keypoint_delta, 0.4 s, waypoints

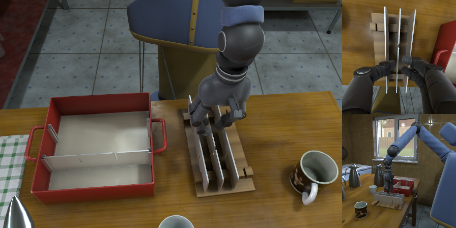R 111 595 403, -6 100 0, -99 -6 -11, 13, tips 0 -18 176, 15 17 178, -15 17 178. Camera 714, 1 81 59, 100 -1 0

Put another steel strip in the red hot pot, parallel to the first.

R503535501495500499504501500t500500500i500499500m500500500
